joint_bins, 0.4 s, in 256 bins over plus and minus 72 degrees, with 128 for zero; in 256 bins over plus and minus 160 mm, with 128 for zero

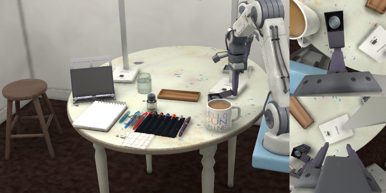R joints 37 -8 133 -1 45 1, 512 -361 153, 13 -11 -99, -61 -79 1, 60. L joints -60 28 100 0 52 -92, 499 -195 84, 0 0 -100, 47 -88 0, 0. Torso joints 553. Camera 239 1453 873, 33 -84 -43, -94 -34 -5

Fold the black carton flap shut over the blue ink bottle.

128 128 128 128 128 128 193 131 125 125 128 134 125 1 128
